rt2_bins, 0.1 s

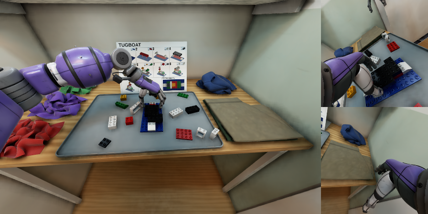R 513 -335 165, 0 0 -100, 99 -14 0, 96, tips 15 -12 123, 21 106 124, 4 106 125, -13 107 122. L 556 205 61, -1 0 -100, -39 92 0, 63, tips 15 -7 124, 24 -85 126, 7 -85 125, -10 -43 56. Base. Head 21 39. Camera 204 30 370, 72 27 -63, 35 -94 0

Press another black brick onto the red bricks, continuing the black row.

0 128 128 128 128 128 128 0 128 128 128 128 128 128 128 128 128 128 128 128 119 122 135 129 127 126 49 128 126 129 128 128 128 128 128 128 128 127 129 128 128 128 128 128
